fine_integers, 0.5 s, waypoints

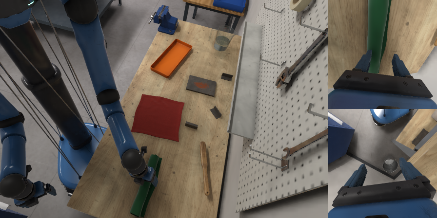R 368 -293 947, 1 0 -100, 26 97 0, 94. L 619 87 972, 27 15 -95, 83 46 31, 59. Base. Camera 779 -78 1930, -35 42 -84, 68 73 8
36781,-29295,94727,4084,31070,-3,9400,61925,8695,97195,15062,25376,4037,5881,0,0,0

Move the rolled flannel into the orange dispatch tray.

36849,-29266,94720,4085,31074,-9,9400,60356,7870,96657,15038,25395,4056,5881,-2,3,-4
